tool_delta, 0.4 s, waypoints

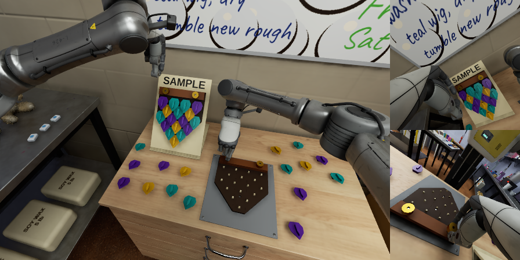R 128 572 459, 0 100 0, -34 0 -94, 9, tips 16 33 134, 17 69 135, 7 49 68, -11 46 60. L -105 270 527, 0 100 0, -9 0 -100, 5, tips 17 -35 122, 19 -66 124, 7 -47 80, -11 -44 71. Base. Camera 632, 0 69 72, 100 0 0

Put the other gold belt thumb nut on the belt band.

R502500500500500500491t501517495i502483494m500499501r500500500 L500500500500500500499t500500500i500500500m500500500r500500500
